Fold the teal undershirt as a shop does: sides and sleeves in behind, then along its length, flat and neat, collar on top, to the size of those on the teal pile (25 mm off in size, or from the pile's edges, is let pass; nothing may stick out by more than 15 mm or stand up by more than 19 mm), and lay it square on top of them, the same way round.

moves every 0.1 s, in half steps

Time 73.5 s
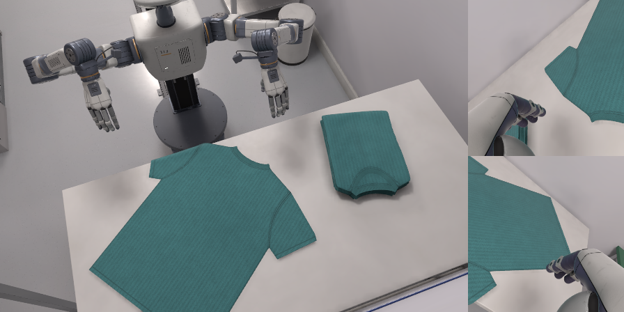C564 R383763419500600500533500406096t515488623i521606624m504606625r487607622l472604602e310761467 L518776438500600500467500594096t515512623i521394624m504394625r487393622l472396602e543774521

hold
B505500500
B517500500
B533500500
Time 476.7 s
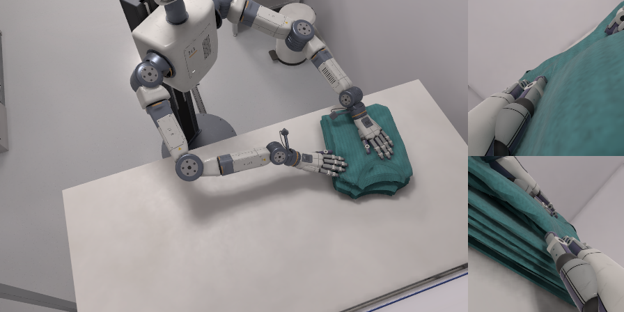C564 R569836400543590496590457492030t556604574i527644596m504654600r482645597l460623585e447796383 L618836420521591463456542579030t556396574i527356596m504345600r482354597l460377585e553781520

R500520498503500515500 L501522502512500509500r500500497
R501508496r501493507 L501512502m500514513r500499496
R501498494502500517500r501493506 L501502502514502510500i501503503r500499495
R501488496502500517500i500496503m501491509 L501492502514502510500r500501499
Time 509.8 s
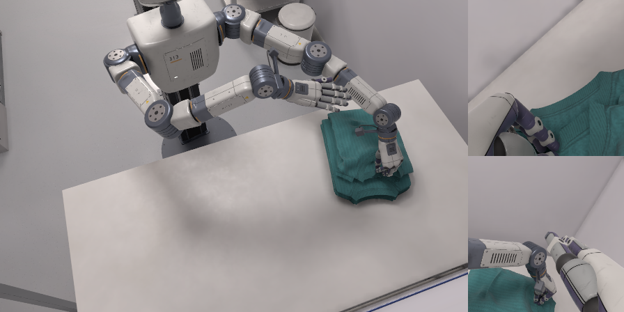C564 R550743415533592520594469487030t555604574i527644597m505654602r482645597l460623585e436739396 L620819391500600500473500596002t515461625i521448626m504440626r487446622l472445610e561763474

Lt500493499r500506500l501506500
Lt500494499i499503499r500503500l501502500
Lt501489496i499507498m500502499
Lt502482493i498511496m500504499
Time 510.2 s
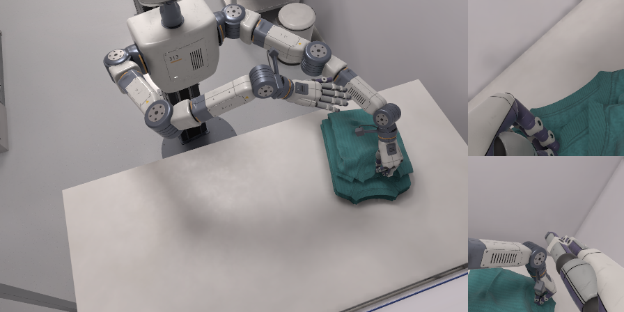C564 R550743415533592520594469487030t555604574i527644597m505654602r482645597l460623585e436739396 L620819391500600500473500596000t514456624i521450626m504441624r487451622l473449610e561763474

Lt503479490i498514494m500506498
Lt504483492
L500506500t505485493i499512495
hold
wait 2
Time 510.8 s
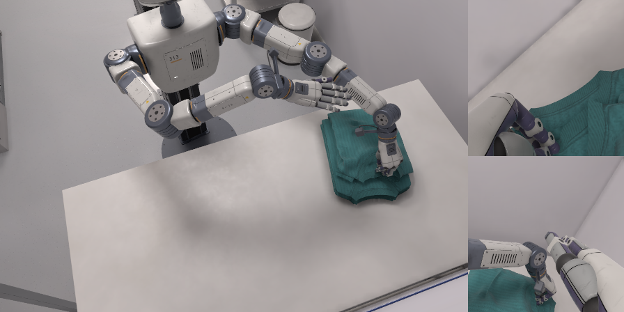C564 R550743415533592520594469487030t555604574i527644597m505654602r482645597l460623585e436739396 L620819391500600500473500596000t511452622i521451625m504444624r487451622l473449610e560763474

hold
L500506502
hold
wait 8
L500498500
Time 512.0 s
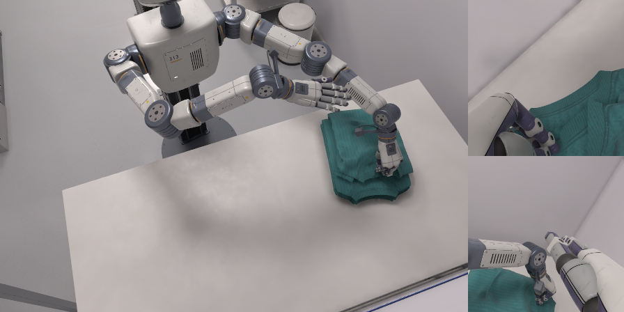C564 R550743415533592520594469487030t555604574i527644597m505654602r482645597l460623585e436739396 L620819391500600500472500596000t511452622i521451625m504444624r487451622l473449610e561763474

L500492500
L500490498502500500500
L500486498
L499482498
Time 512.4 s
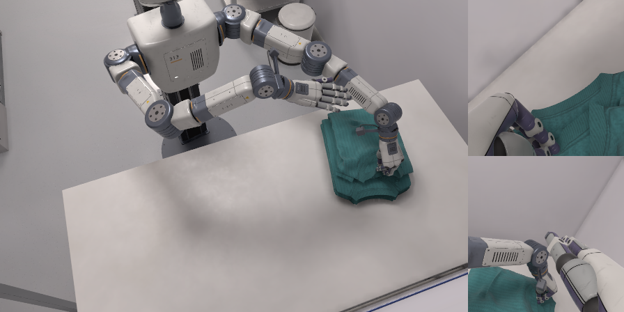C564 R550743415533592520594469487030t555604574i527644597m505654602r482645597l460623585e436739396 L620817391500600501473499596000t511452622i521452625m504443624r487451622l473449610e560762474

L500484498
L499492496
L497496493
L499498494496500499500
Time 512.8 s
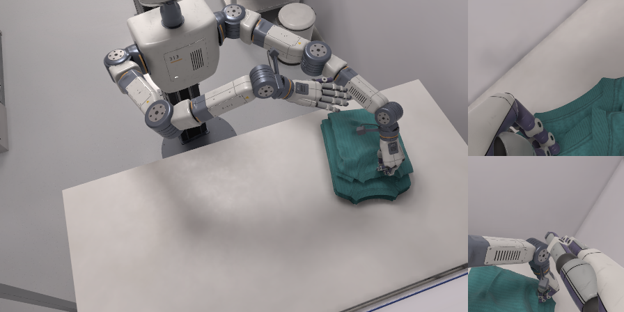C564 R550743415533592520594469487030t555604574i527644597m505654602r482645597l460623585e436739396 L619815390500600501473500596000t511452622i521452625m504443624r487451622l473449610e560761473

L498498491494500499500
L498500491492500498500
L497498487492500498500i499509496r500498500l500498500
L497498487492500498500
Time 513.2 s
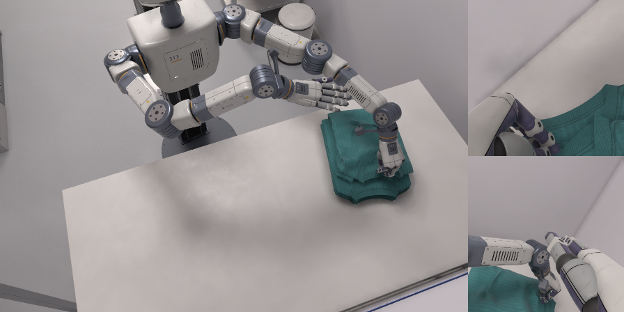C564 R550743415533592520594469487030t555604574i527644597m505654602r482645597l460623585e436739396 L619815387501600495472505596000t511451622i522452625m504443624r487450622l473448610e561761475

L497498485492500498500
L499498487492500498500t505494498i499504498m501501500
L497498487492500498500t503503501i500499500m500498501
L496498489494500499500
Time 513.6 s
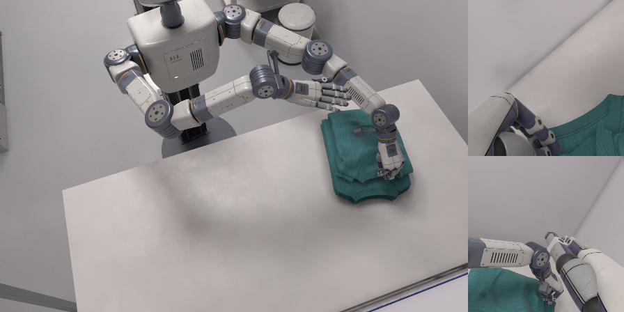C564 R550743415533592520594469487030t555604574i527644597m505654602r482645597l460623585e436739396 L619814384503599490473510596000t512452622i522450625m504443625r487449622l473447610e561762476

L498498489494500499500
L498500491494500499500i500501500
L499500494
L500500498498500500500t502501500
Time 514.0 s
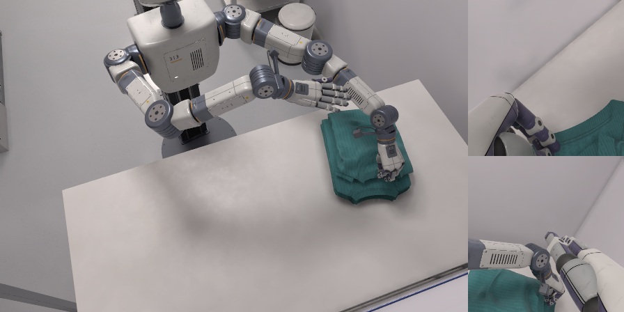C564 R550743415533592520594469487030t555604574i527644597m505654602r482645597l460623585e436739396 L618814382504599487473514595000t512454622i522450626m504441625r487449622l473447610e561763476

hold
hold
hold
L500494500
L503488503502498500500
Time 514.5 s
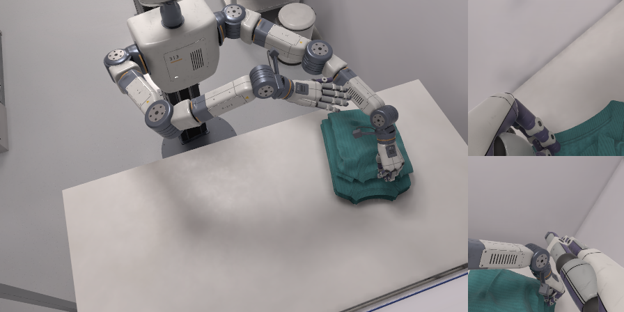C564 R550743415533592520594469487030t555604574i527644597m505654602r482645597l460623585e436739396 L618814382504599486473514595000t512455622i522451625m504441625r487449622l473447610e562763476

L504480507504496501500
L506476510504496501500
L507476512506496501500
L508484516508494502500
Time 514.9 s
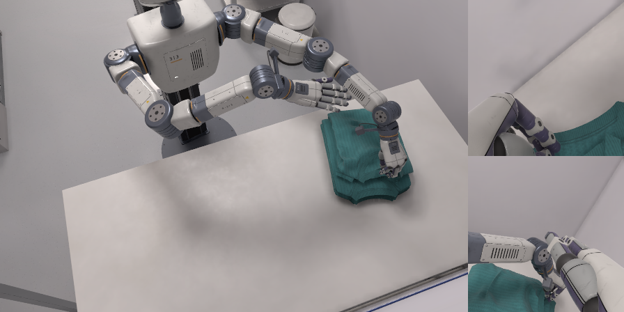C564 R550743415533592520594469487030t555604574i527644597m505654602r482645597l460623585e436739396 L619810384503599489470512595000t512455622i522451625m504441625r487449622l473447610e562760477

L508492518510494502500
L506496520510494502500
L506498518509496504500
L504498517509496504500
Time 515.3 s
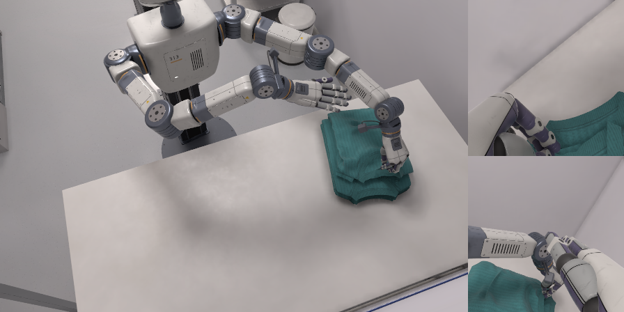C564 R550743415533592520594469487030t555604574i527644597m505654602r482645597l460623585e436739396 L621808388502600496466505594000t512455622i522451625m504441625r487449622l473447610e562758477

L501498513
L502498509504498501500
L503500505
hold
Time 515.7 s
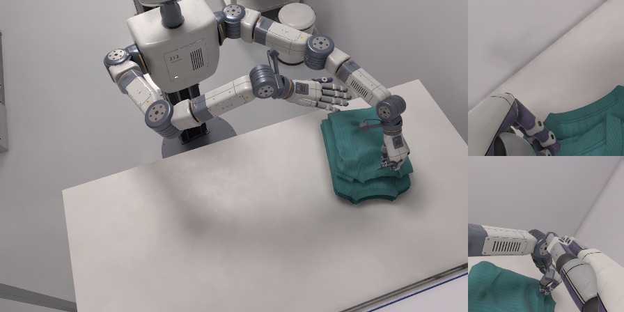C564 R550743415533592520594469487030t555604574i527644597m505654602r482645597l460623585e436739396 L621808391500600500464500593000t512455622i522451625m504441625r487449622l473447610e562757477

hold
hold
Lt502502501i500497501m500501499
Lt501514503i501485503m501507494r501503497l500501499
Lt500529505i498464503m502517476r503514482l505509493
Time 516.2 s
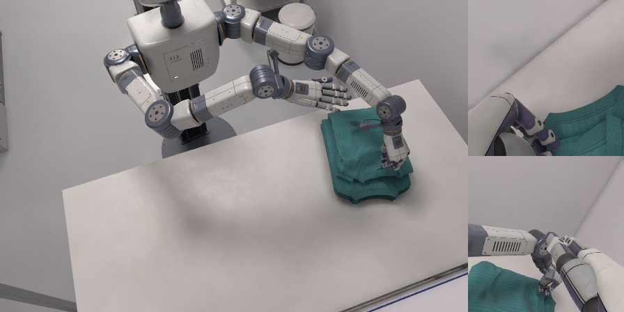C564 R550743415533592520594469487030t555604574i527644597m505654602r482645597l460623585e436739396 L621808391500600500464500593000t513458623i523446627m504444623r488450621l473447609e562757477

Lt502544502i496454499m502514461r503516461l510517475
Lt502540499i494459496m502506460r502507453l507514459
Lt502528496m501500477r500496466l501503461
Lt501516496i497487496r499494485l499497478
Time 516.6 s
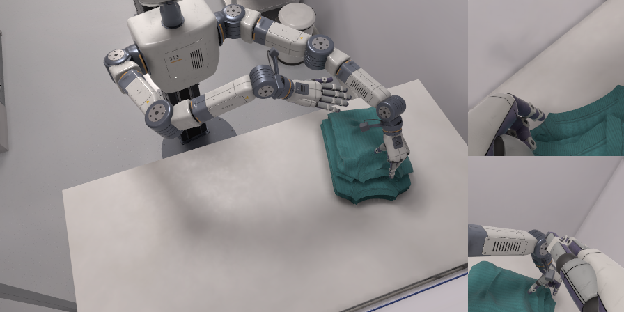C564 R550743415533592520594469487030t555604574i527644597m505654602r482645597l460623585e436739396 L621808391500600500464500593065t515507624i517398625m506458577r491461569l480463565e562757477

Lt501507498i498495498m500499496l499498493
Ll500500498
Lr500499499
hold
Ll500499499
Lt500488501i500507501l500499499
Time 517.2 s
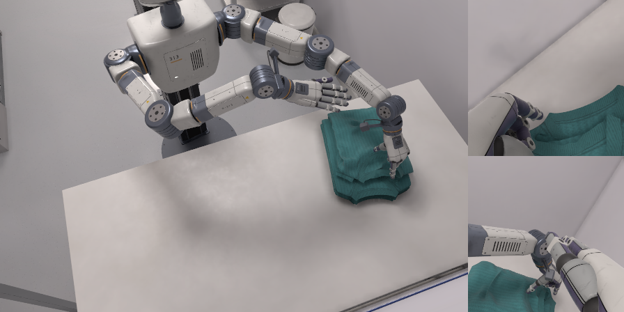C564 R550743415533592520594469487030t555604574i527644597m505654602r482645597l460623585e436739396 L621808391500600500464500593071t515512623i515396624m506456574r490460566l479462561e562757477

Lt500483501i500512501
Lt500485501i500511500
Lt500487500i500506499
Lt500486500i500508499
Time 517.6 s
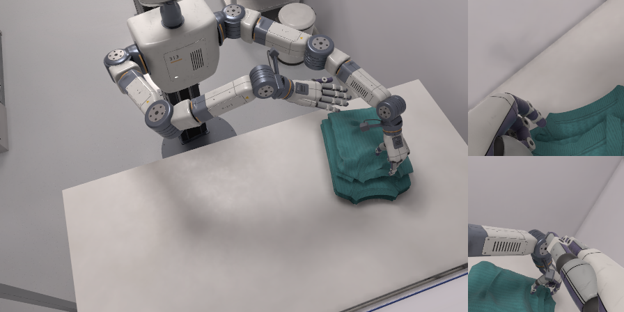C564 R550743415533592520594469487030t555604574i527644597m505654602r482645597l460623585e436739396 L621808391500600500464500593046t515494624i515410626m506456574r490460566l479461560e562757477

Lt500487500i500512500
Lt500489500i500512500
Lt500492500i500512500
Lt499500500i500503500
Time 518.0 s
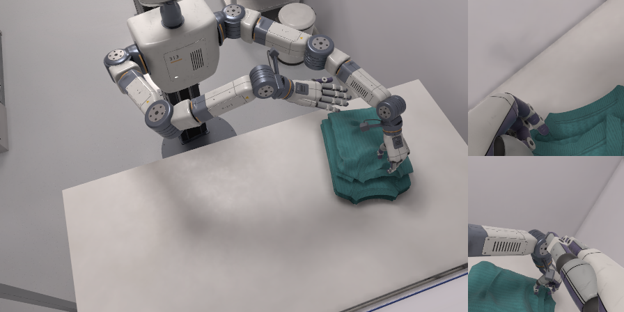C564 R550743415533592520594469487030t555604574i527644597m505654602r482645597l460623585e436739396 L621808391500600500464500593025t515480624i515424626m506456574r490460566l479461560e562757477

Lt500493499i500509499m500500498r500500498l500500498
Lt500501500i500503500m499500500r499500500l500500499
Lt501492499i501510499m500500499r500500499l500500499
Lt500501500i499500500m500500501r500500501l500500501
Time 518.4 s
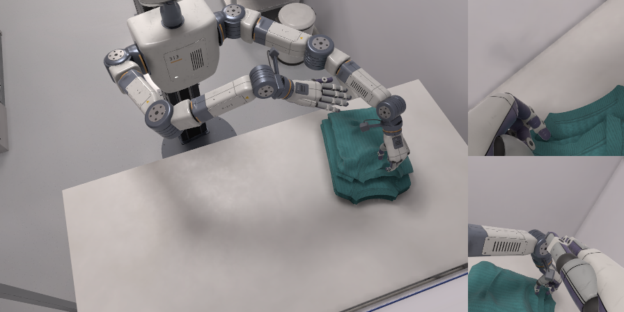C564 R550743415533592520594469487030t555604574i527644597m505654602r482645597l460623585e436739396 L621808391500600500464500593018t515477624i516430625m506457573r490460565l479461559e562757477

Lt500493499i500507499m500500499r500500499l501500500
Lt499503501i499497501m500500501r500500501l500500501
hold
hold
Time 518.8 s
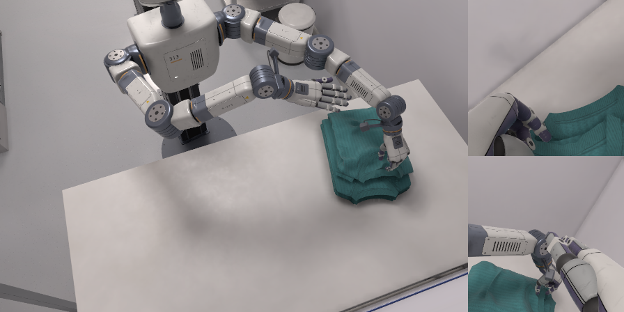C564 R550743415533592520594469487030t555604574i527644597m505654602r482645597l460623585e436739396 L621808391500600500464500593015t515475624i515432625m506457573r490460566l479461559e562757477

Lt500501500
L500502500
L500508502
L500512502
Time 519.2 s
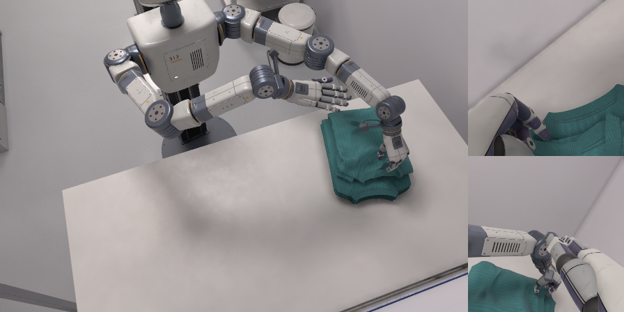C564 R550743415533592520594469487030t555604574i527644597m505654602r482645597l460623585e436739396 L621809391500600500464500593019t515477624i515430626m506457574r490460566l478461560e562758477

L500512500
L500510500
L500512500
L501512502
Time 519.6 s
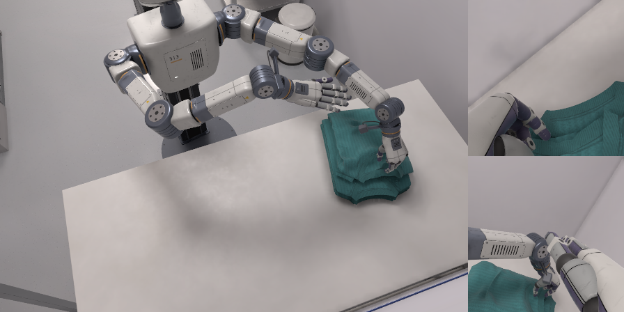C564 R550743415533592520594469487030t555604574i527644597m505654602r482645597l460623585e436739396 L621811391500600500464500593019t515477624i515430626m506457574r490460566l478461560e562759477

L500512502
L500512500
L500512500
L500512500
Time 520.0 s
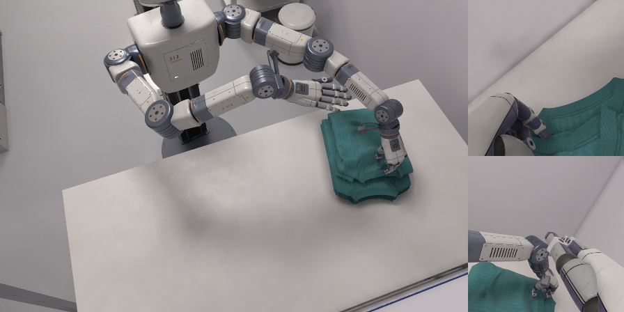C564 R550743415533592520594469487030t555604574i527644597m505654602r482645597l460623585e436739396 L621814391500600500464500593019t515477624i515430626m506457574r490460566l478461560e562760477

L500512502
L500512502
L500512500
L500510500
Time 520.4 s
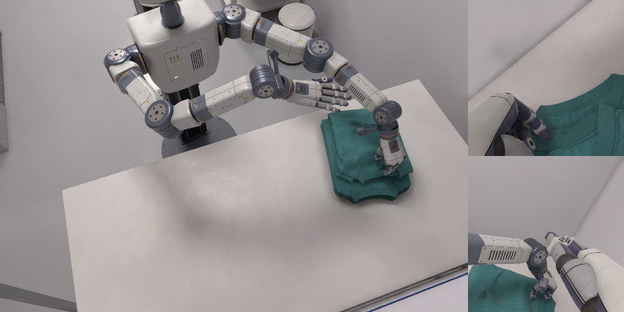C564 R550743415533592520594469487030t555604574i527644597m505654602r482645597l460623585e436739396 L621816392500600500464500593019t515477624i515430626m506457574r490460566l478461560e562761477

L500510500
L500512500
L500512498
L500510498
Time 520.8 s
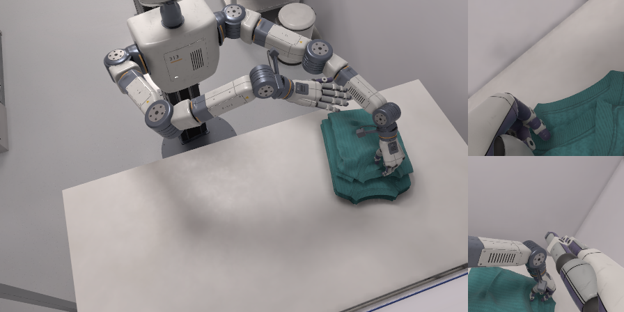C564 R550743415533592520594469487030t555604574i527644597m505654602r482645597l460623585e436739396 L621819392500600500464500593019t515477624i515430626m506457574r490460566l478461560e562763476

L500512500
L500514500i500499499
L500516500
L500500500
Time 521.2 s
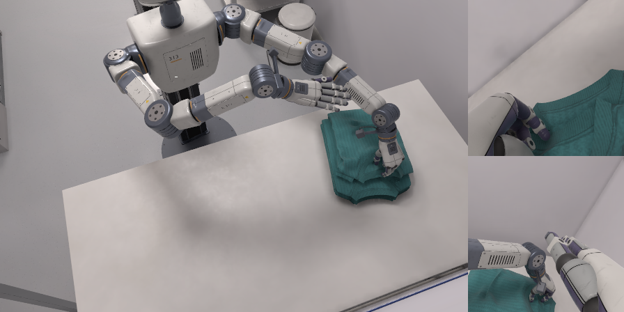C564 R550743415533592520594469487030t555604574i527644597m505654602r482645597l460623585e436739396 L621820391500600499464501593019t514477624i515430625m506456574r490460566l478461560e561764476

Lt501500500
hold
hold
Li500499501
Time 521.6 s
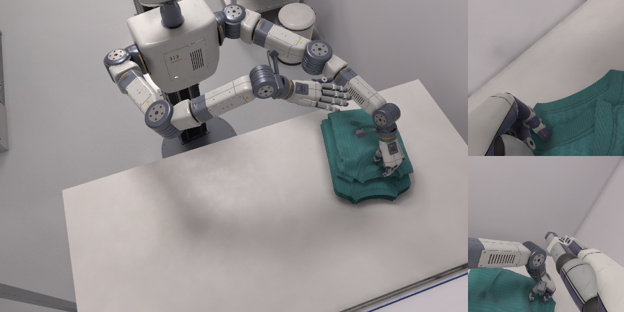C564 R550743415533592520594469487030t555604574i527644597m505654602r482645597l460623585e436739396 L621819392500600500464500593019t515477624i515429625m506456574r490460566l478461560e562763476

hold
hold
L500504500
L500506500
hold
L500506500
L500508500
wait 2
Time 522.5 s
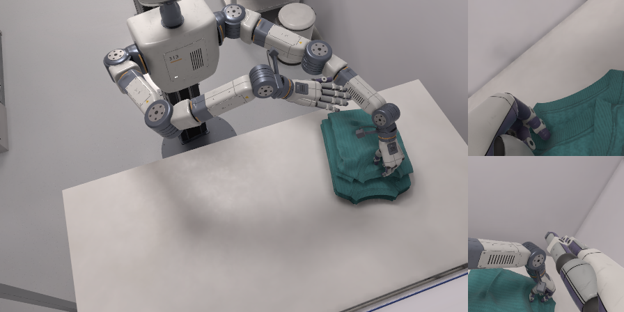C564 R550743415533592520594469487030t555604574i527644597m505654602r482645597l460623585e436739396 L621820392500600499464501593019t515477624i515429625m506456574r490460566l478461560e562764476

L500508500
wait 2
Lt500495500i500505500
hold
Lt500495500i500506500
Lt500495500i500507500
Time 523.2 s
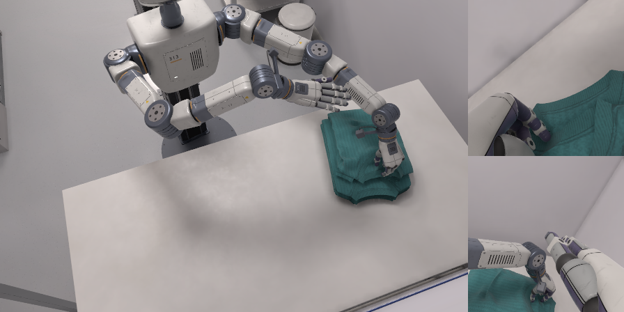C564 R550743415533592520594469487030t555604574i527644597m505654602r482645597l460623585e436739396 L621819391500600499464501593014t515473625i515432626m506456574r490460566l478461560e562764476

Lt500495500i501507500
L500510502t500495500i501503499
Lt500495500
Lt500494500i500502499
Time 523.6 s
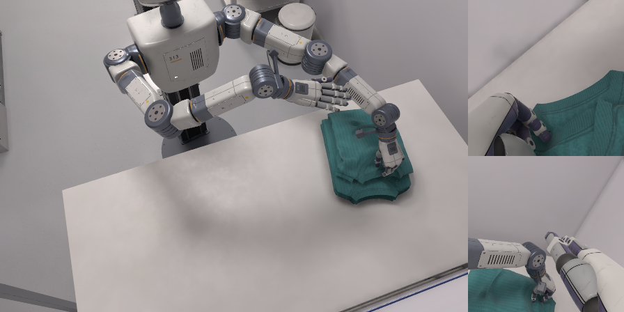C564 R550743415533592520594469487030t555604574i527644597m505654602r482645597l460623585e436739396 L621819391500600499464501593010t515469625i515432626m506456574r490460566l478461560e562764476

L500508502t500493499
Lt500492499i500502500
Lt500493499
Lt500494499
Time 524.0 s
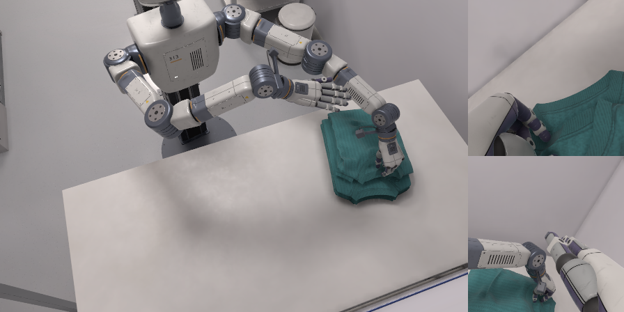C564 R550743415533592520594469487030t555604574i527644597m505654602r482645597l460623585e436739396 L621819391500600499464501593005t515464625i515431626m506456574r490460566l478461560e562764476

Lt500494499
hold
Lt500495499
Lt500495500
Lt500495500
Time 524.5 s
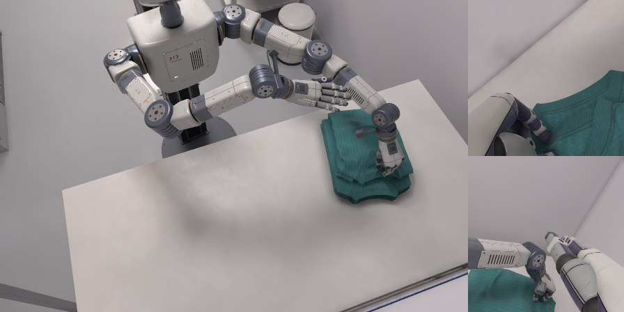C564 R550743415533592520594469487030t555604574i527644597m505654602r482645597l460623585e436739396 L621819391500600499464501593002t515461625i515431626m506456574r490460566l478461560e562764476

Lt500493499
L502510500t500493499
Lt500495499i501504499
Lt501490496i502512497m500500499r500500499l501500499
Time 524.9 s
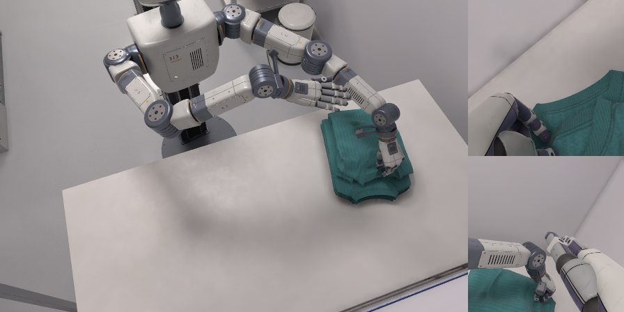C564 R550743415533592520594469487030t555604574i527644597m505654602r482645597l460623585e436739396 L621819391500600499464501593000t515459626i515432626m506456574r490460566l478461560e561764476

Lt502483493i503519495m500500497r500500497l501500497
Lt502479490i503522493
Lt502483492m500500497r500500497l501500497
L500508502m500500497r500500497l501499497
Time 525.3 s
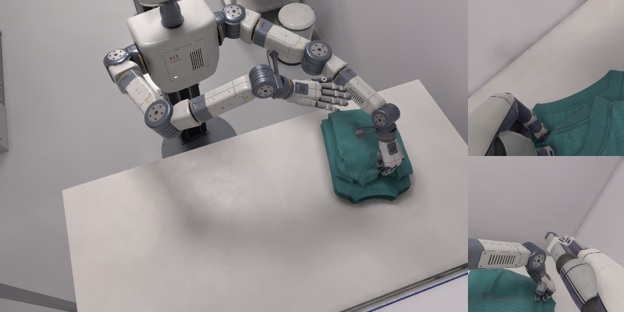C564 R550743415533592520594469487030t555604574i527644597m505654602r482645597l460623585e436739396 L621820391500600499464501593000t515454623i515438625m506456571r490460563l479461557e561764476

Lm500500497
Lm500500497r500500497l500500498
Lm500500497r500500497l500500498
Lm500500497l500500498
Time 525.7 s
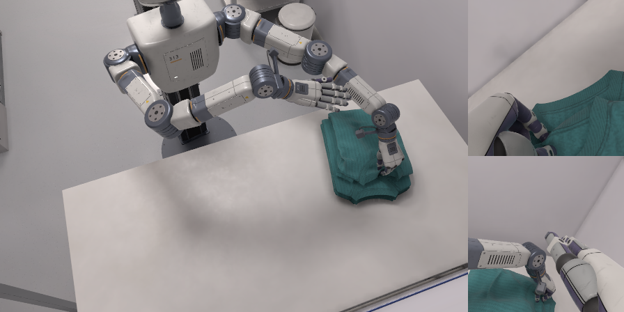C564 R550743415533592520594469487030t555604574i527644597m505654602r482645597l460623585e436739396 L621820391500600499464501593000t515454623i515438625m507456568r490460560l479460554e562764476

Lm500500497r500499497l500499498
Lm500500497
L501510502m500499498l500499499
Lr499499499l500499499
Lm500499499
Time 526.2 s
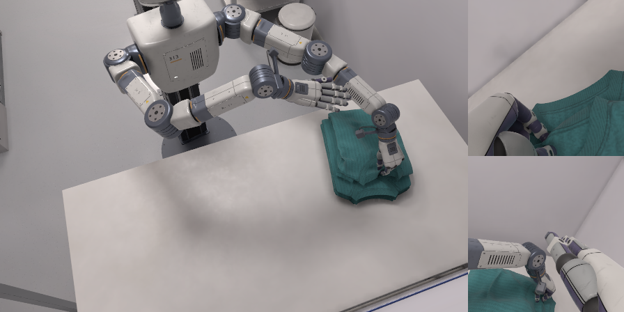C564 R550743415533592520594469487030t555604574i527644597m505654602r482645597l460623585e436739396 L621820391500600499464501593000t515454623i515438625m507455563r490458556l478459551e561764476

L501508502r500498499
hold
L501510502
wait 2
L500500500500502500500
L500498500
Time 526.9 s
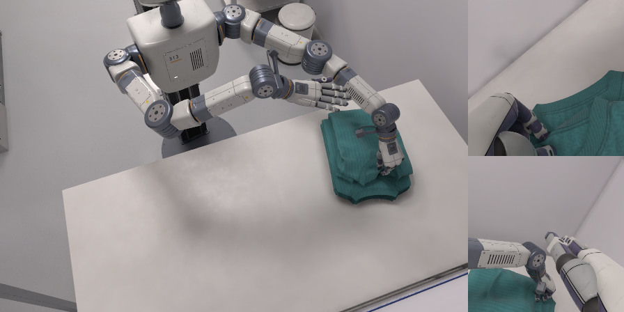C564 R550743415533592520594469487030t555604574i527644597m505654602r482645597l460623585e436739396 L621819391500600499465501594000t515454623i515438625m507455563r490457556l478459551e562764476

L500496500500504500500
L498492500
L499488498498504500500
L499488498
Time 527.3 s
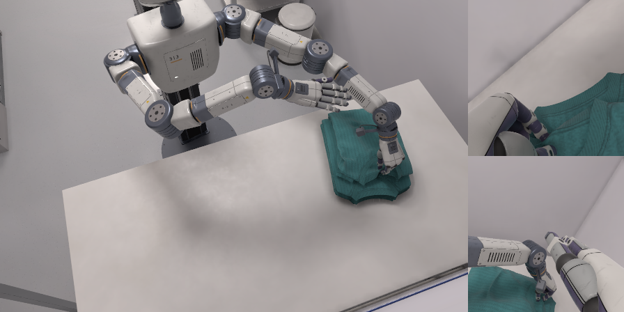C564 R550743415533592520594469487030t555604574i527644597m505654602r482645597l460623585e436739396 L621817391500600498468502595000t515454623i515438625m507455563r490457556l478459551e562763477

L499492496498502501500
L497496495
L496498493496500499500
L496498491495500497500
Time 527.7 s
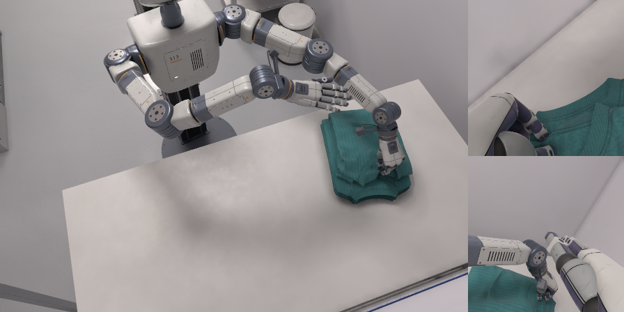C564 R550743415533592520594469487030t555604574i527644597m505654602r482645597l460623585e436739396 L620816390500600497468503595000t515454623i515438625m507455563r490457556l478459551e562763477

L495498488495500497500
L493496488494500499500
L493496488494500499500
L495496488494500499500
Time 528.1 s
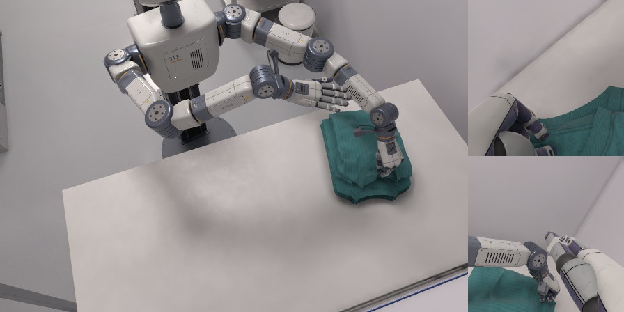C564 R550743415533592520594469487030t555604574i527644597m505654602r482645597l460623585e436739396 L619816387502600492468508594000t515454623i515438625m507455563r490457556l478459551e563763479

L495498488495500497500
L495498488495500497500
L496498491496500499500
L497498495
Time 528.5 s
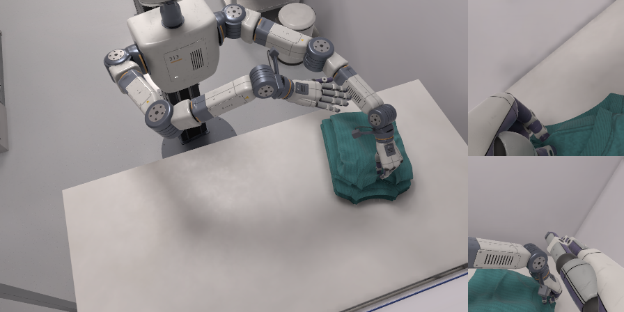C564 R550743415533592520594469487030t555604574i527644597m505654602r482645597l460623585e436739396 L618815385504599489468511594000t515454623i515438625m507455563r490457556l478459551e563764480

L499498498498500500500
hold
hold
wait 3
L500502498
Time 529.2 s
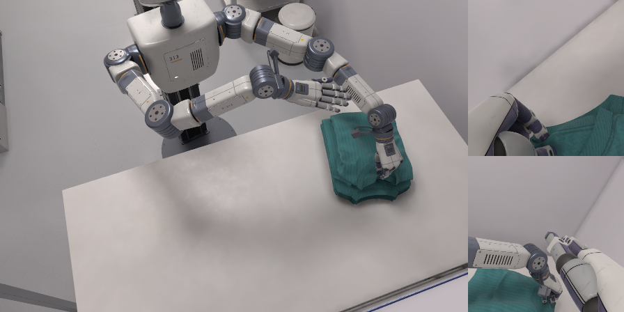C564 R550743415533592520594469487030t555604574i527644597m505654602r482645597l460623585e436739396 L618815385504599488468512594000t515454623i515438625m507455563r490457556l478459551e564764480

L499502496
L497502495498502500500
L497502493
L497502493498500500500
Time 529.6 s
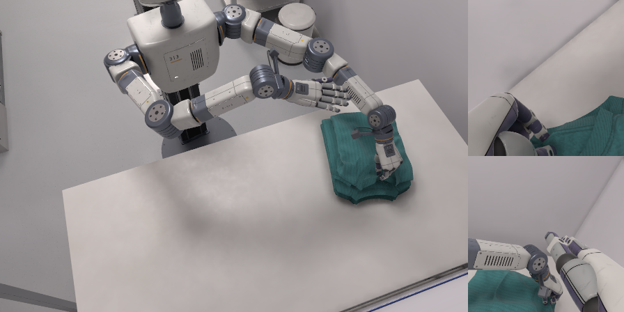C564 R550743415533592520594469487030t555604574i527644597m505654602r482645597l460623585e436739396 L618816384504599487469513594000t515454623i515438625m507455563r490457556l478459551e563764480

L496502493496500499500
L496502493496502499500
L497504493
L497504493498502500500
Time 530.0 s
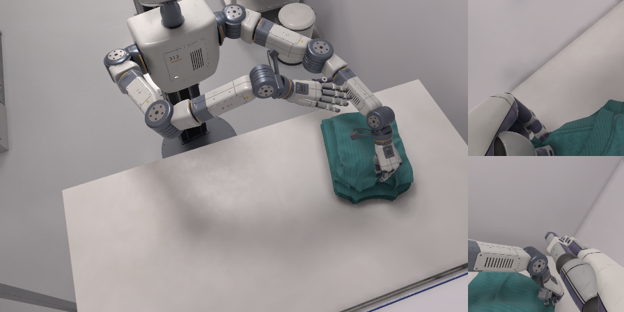C564 R550743415533592520594469487030t555604574i527644597m505654602r482645597l460623585e436739396 L617816383504599485470515594000t515454623i515438625m507455563r490457556l478459551e563765479

L497502493
L497502493498500500500
L499500496498500500500
hold
hold
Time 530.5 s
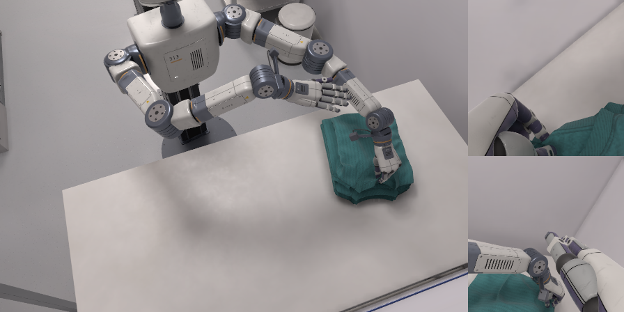C564 R550743415533592520594469487030t555604574i527644597m505654602r482645597l460623585e436739396 L617816381505599484470517594000t515454623i515438625m507455563r490457556l478459551e563765479

hold
L501500496t502487494i503515495m500500501r499500501
L499500494498500500500t501499498i502508498m500500502r500502503l500501501
L498500491t500513500i500499500m500501506r500502505l501502506
L501498494t499517501i499496501m500501510r500502508l500502505
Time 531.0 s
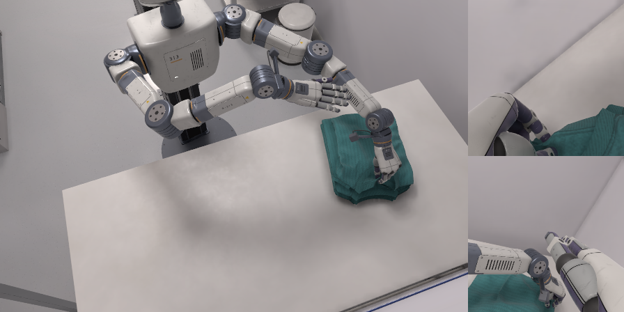C564 R550743415533592520594469487030t555604574i527644597m505654602r482645597l460623585e436739396 L617816380505598483470517594000t516458623i516440624m507455565r490459559l478460553e562766478

L502498492t499517501i498494501
L500498492t500509501r500500504l500500502
L499496496498500500500t500502500i500499500m499500502r500500502
L500490498497498497500l501500502
